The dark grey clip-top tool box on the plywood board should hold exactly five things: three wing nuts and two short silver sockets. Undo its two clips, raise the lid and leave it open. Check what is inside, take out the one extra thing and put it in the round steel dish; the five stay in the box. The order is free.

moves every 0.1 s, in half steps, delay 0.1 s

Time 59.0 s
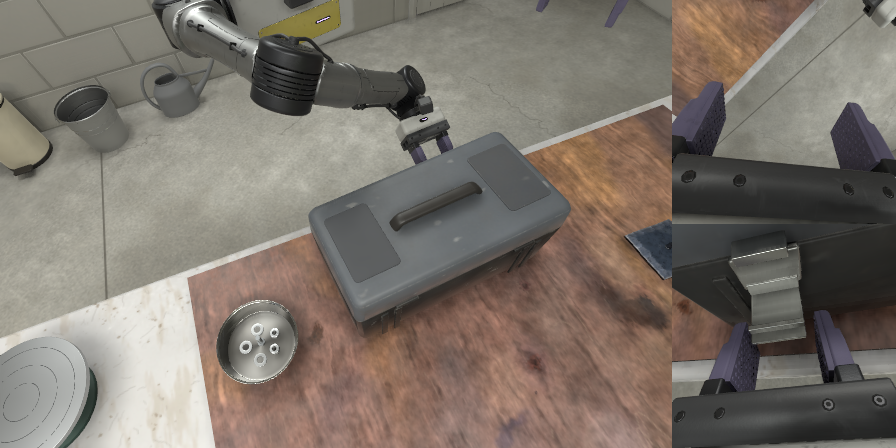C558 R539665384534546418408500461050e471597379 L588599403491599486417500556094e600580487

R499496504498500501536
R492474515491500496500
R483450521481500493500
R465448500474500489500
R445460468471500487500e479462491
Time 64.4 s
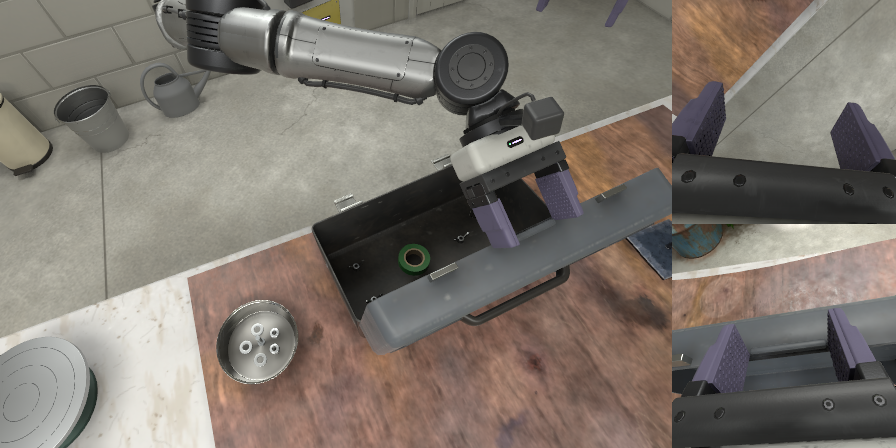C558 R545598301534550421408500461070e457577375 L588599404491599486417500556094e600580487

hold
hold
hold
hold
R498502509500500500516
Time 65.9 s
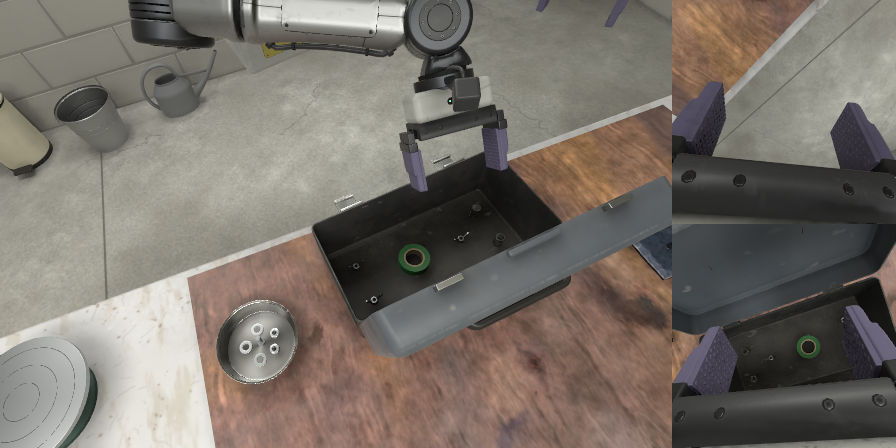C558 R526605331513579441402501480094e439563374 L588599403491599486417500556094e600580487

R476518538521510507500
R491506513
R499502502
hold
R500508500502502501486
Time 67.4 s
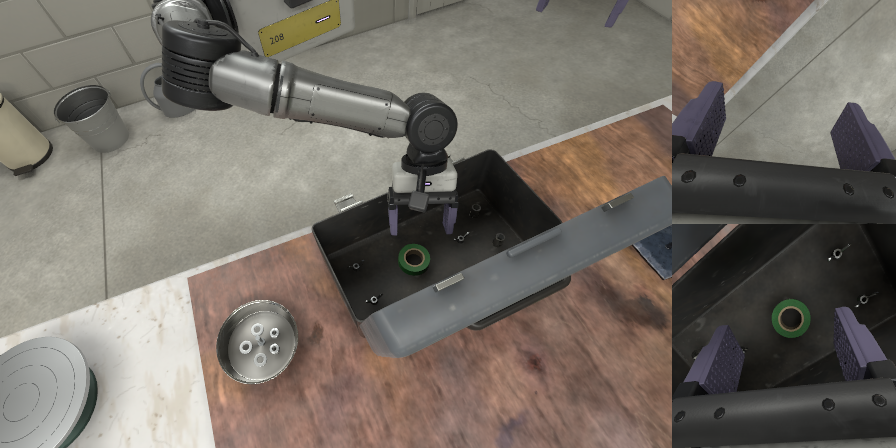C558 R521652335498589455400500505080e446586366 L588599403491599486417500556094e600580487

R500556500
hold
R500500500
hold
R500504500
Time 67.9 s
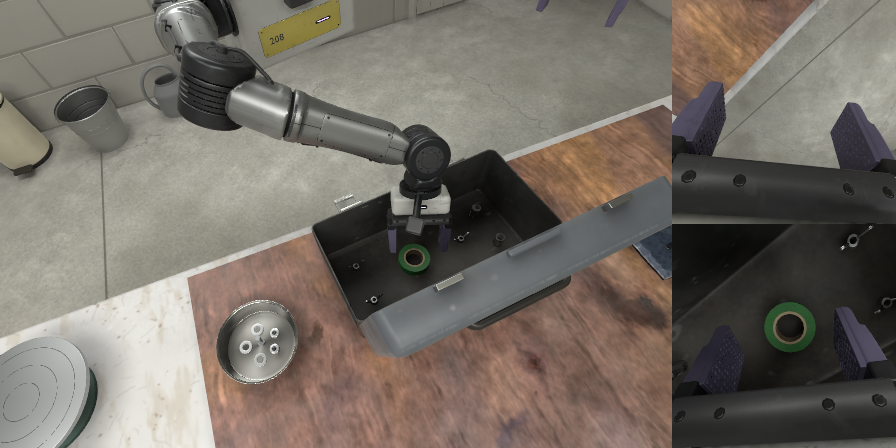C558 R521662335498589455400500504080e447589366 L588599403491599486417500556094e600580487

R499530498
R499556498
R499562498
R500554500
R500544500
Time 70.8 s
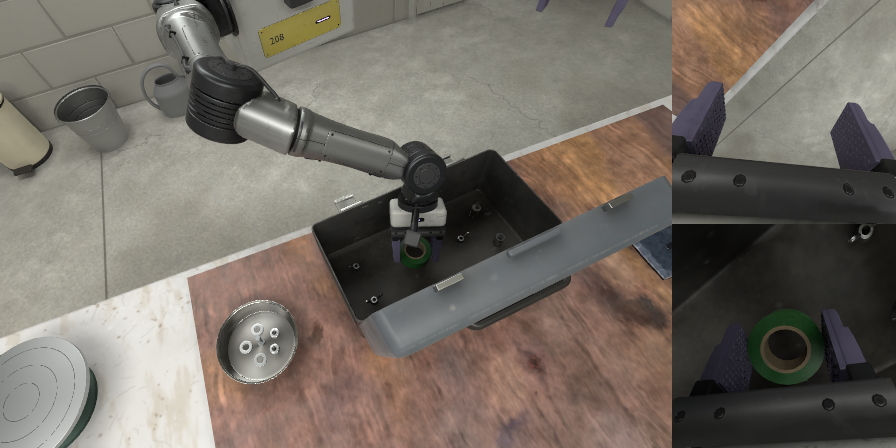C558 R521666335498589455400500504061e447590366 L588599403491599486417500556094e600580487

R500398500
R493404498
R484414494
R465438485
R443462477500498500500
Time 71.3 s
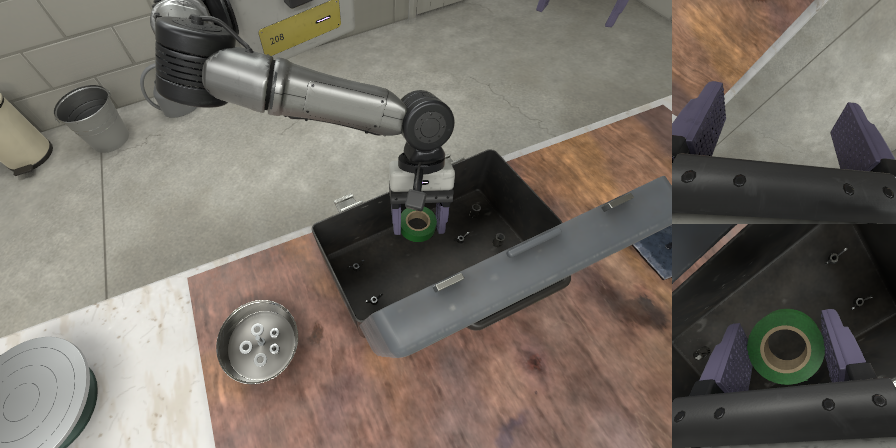C558 R518641334498589455400500504061e440577367 L588599403491599486417500556094e600580487

R422484468500496500500
R409496464500496500500
R404504461e411494486
R405504460500496500500e412494492
R406504462
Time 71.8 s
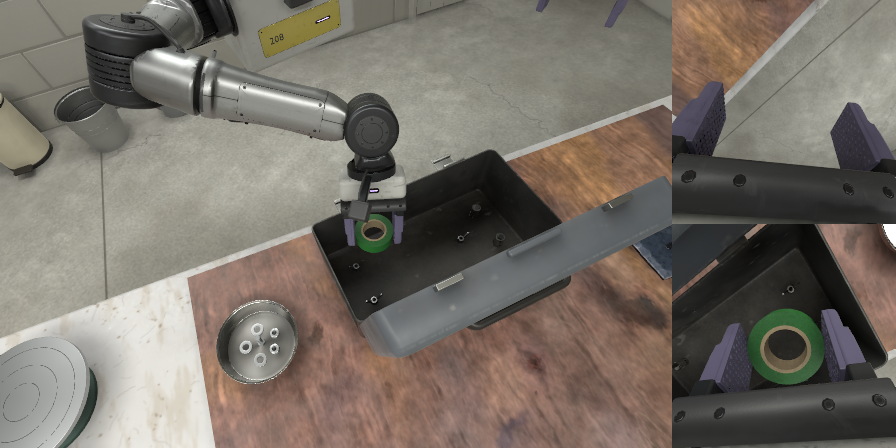C558 R496638325500589455400500501061e416574363 L588599403491599486417500556094e600580487

R406504462500496500500
R404504461
R404504463500498500500
R406502462500496500500
R408504462500496500500e417530507
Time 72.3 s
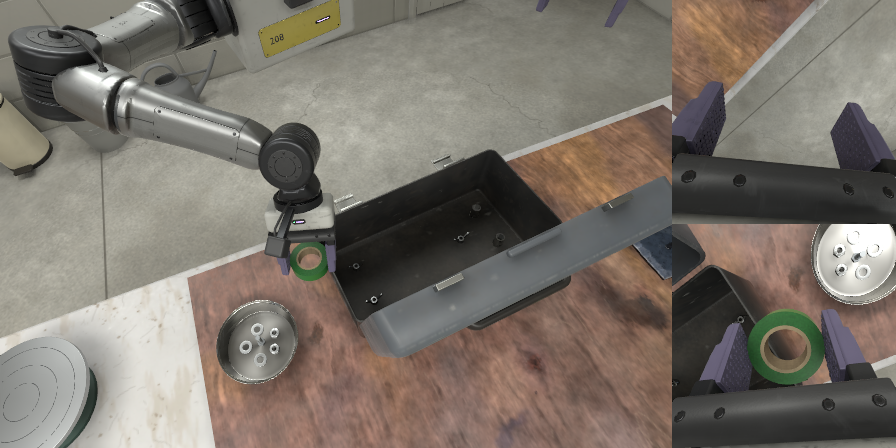C558 R467639314502589455400500497061e392578364 L588599403491599486417500556094e600580487

R413508465e424532509
R420514469500498500500
R434530473
R448552479500498500500
R471576487
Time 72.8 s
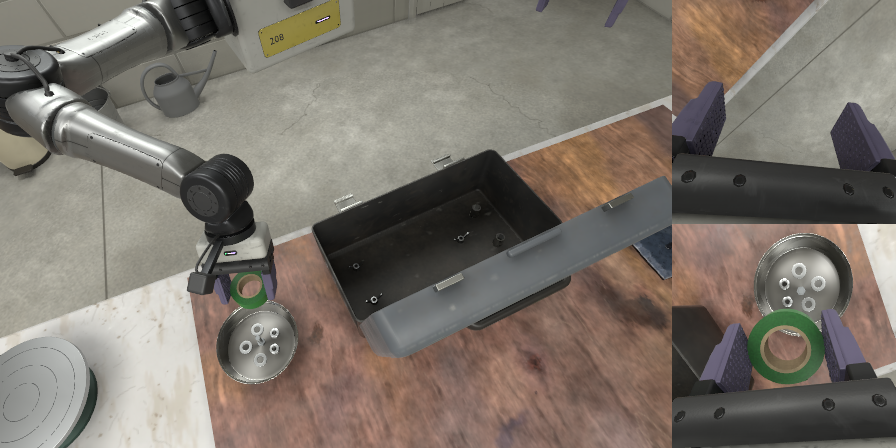C558 R448644306503589455400501495061e376586366 L588599403491599486417500556094e600580487

R491586496e493550491
R500556500e500538492
R501520502
hold
hold
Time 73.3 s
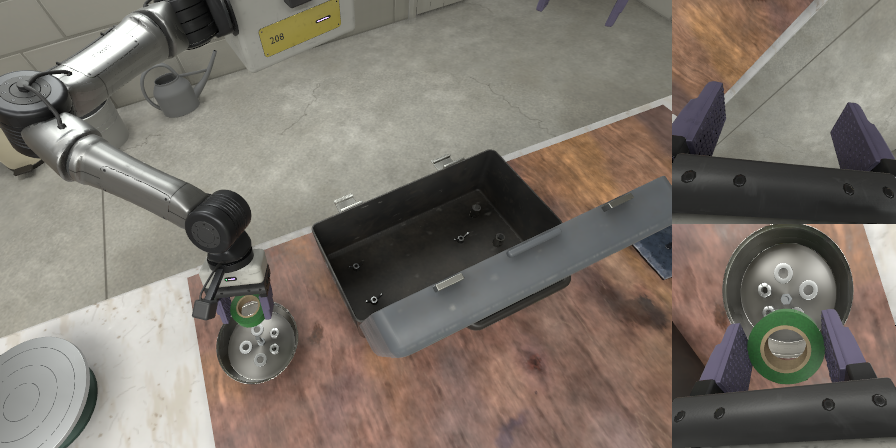C558 R446658305503589455400501495061e376594364 L588599403491599486417500556094e600580487

R501514483
R503528466
R504532457
R503530460498498501500
R502534477
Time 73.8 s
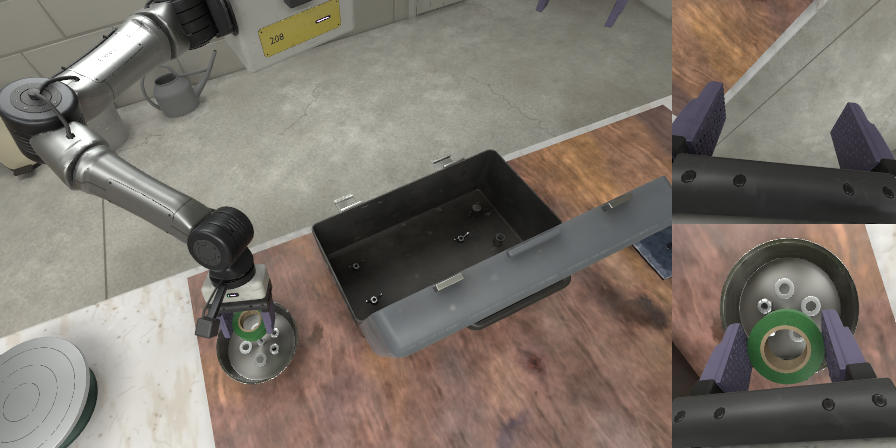C558 R446664298503589455400500495061e381597362 L588599403491599486417500556094e600580487

R500536494
R500536500
R500536500
R500528500
R500520500
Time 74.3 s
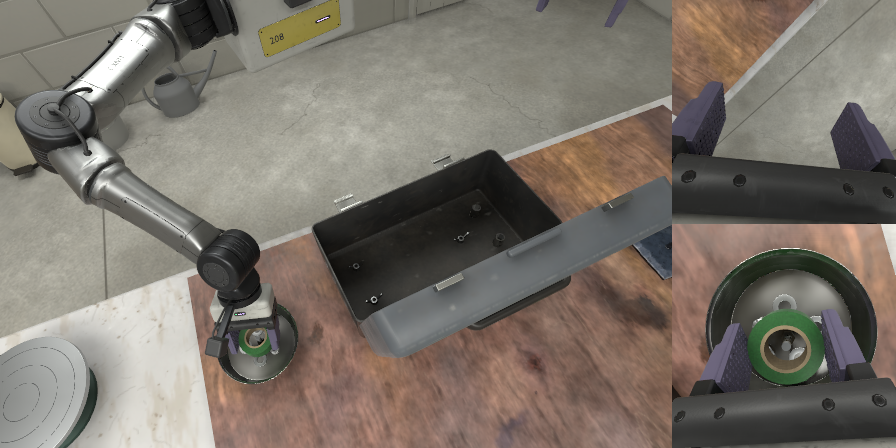C558 R446674296503589454400500494061e383602361 L588599403491599486417500556094e600580487

hold
hold
hold
R500500500501500502513
hold
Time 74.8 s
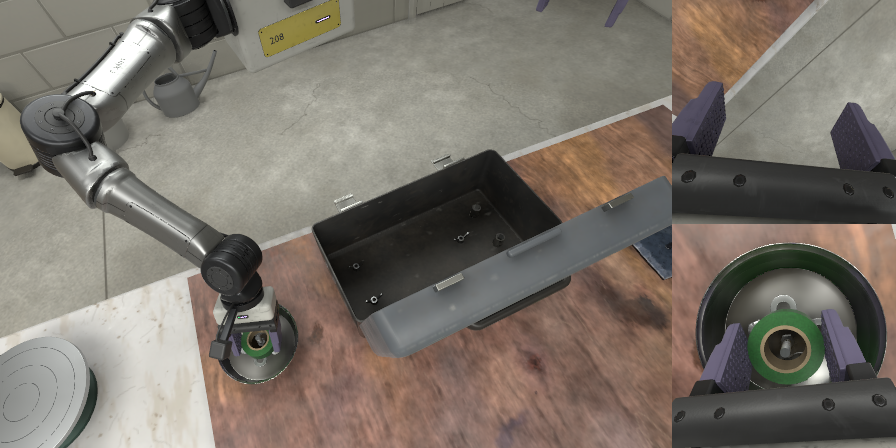C558 R446675296502589455400499494061e384602361 L588599403491599486417500556094e600580487

hold
hold
hold
hold
R500478500
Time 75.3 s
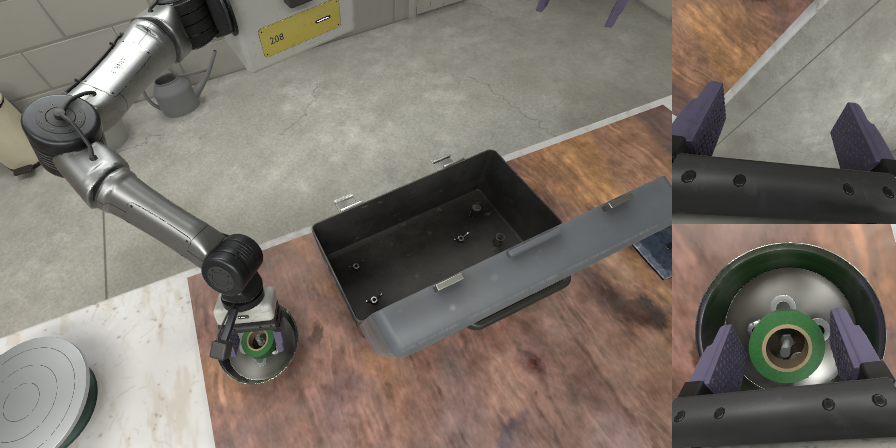C558 R446675296502589455400499494074e384602361 L588599403491599486417500556094e600580487

R500440500e490466507
R500412506498500499500
R498408515494502500500
R496412528489502499500
R498416542483500499500
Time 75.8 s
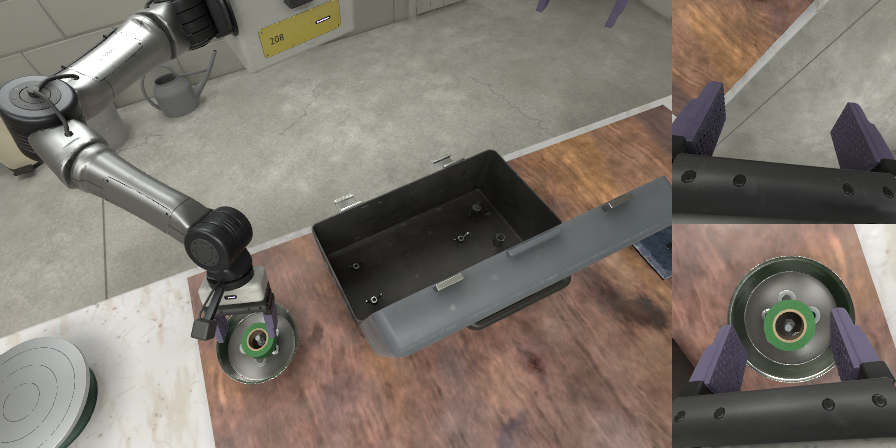C558 R446654300503587450400500495074e377593364 L588599403491599486417500556094e600580487

R498420551479500500500e459466524
R498420551479500500500e467470522
R498438538483502499500e474478518
R499472519
R499496504
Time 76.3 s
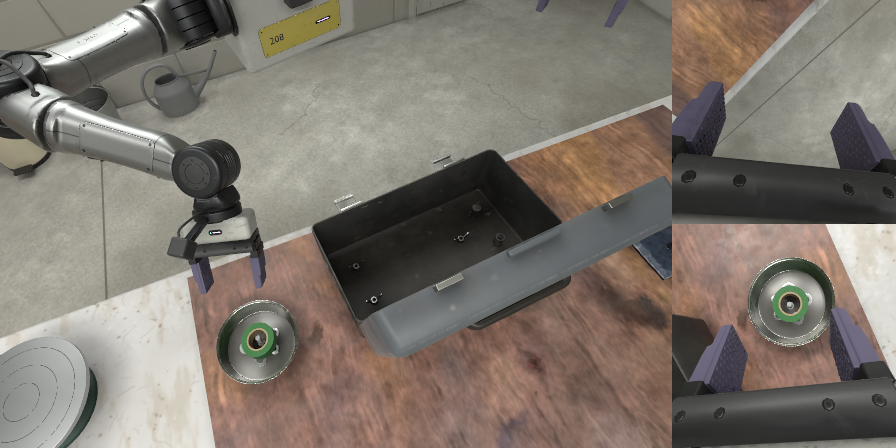C558 R445637310503578437400500495074e369587369 L588599403491599486417500556094e600580487

hold
hold
hold
hold
hold
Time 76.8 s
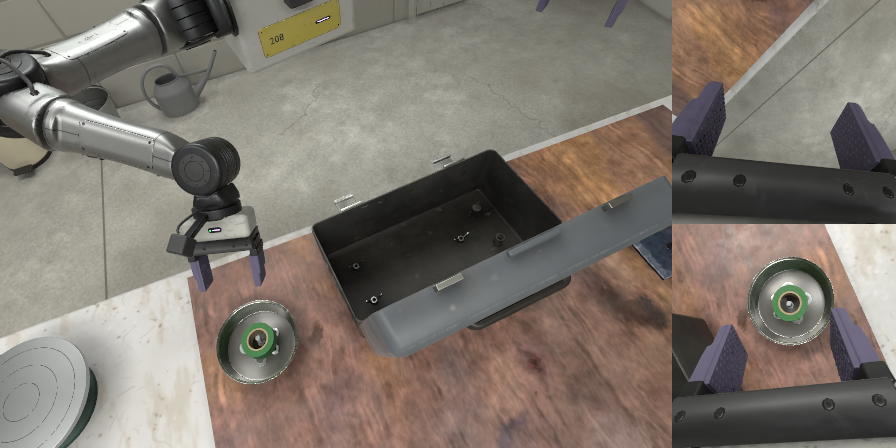C558 R445637310503578437400500495074e369587369 L588599403491599486417500556094e600580487

hold
hold
hold
hold
hold
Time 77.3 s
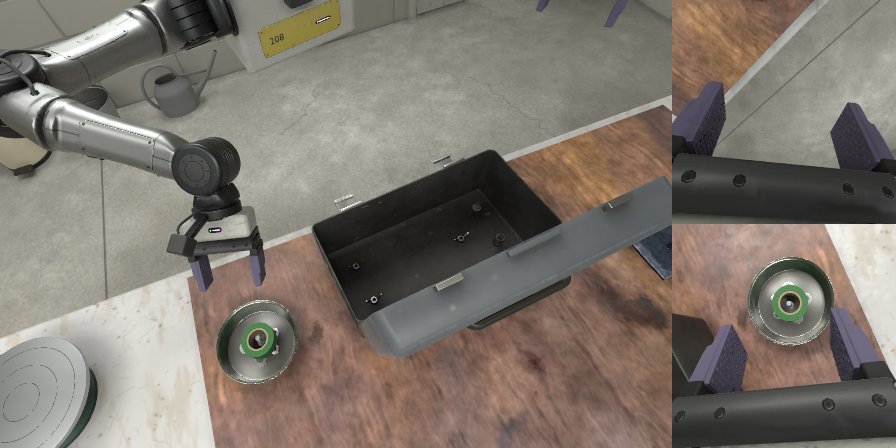C558 R445637310503578437400500495074e369587369 L588599403491599486417500556094e600580487

done
